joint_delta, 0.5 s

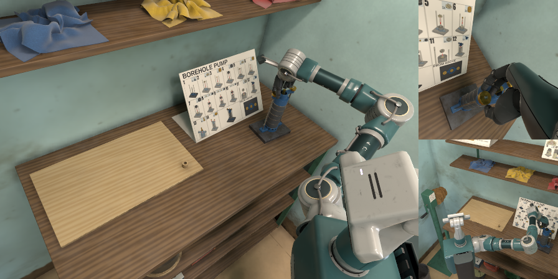R joints 60 131 -61 101 -107 83 -103, 161 -694 236, 0 0 -100, -17 -99 0, 20, tips 3 30 122, 26 66 125, 5 65 124, -10 40 60, -21 39 54. Torso joints 703. Base. Camera 340 259 886, 4 -69 -72, -98 -18 12

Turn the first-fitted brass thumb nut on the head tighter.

R500499501498501500499507t511495502i498503500m501503502r500500504l500500504 B500500500
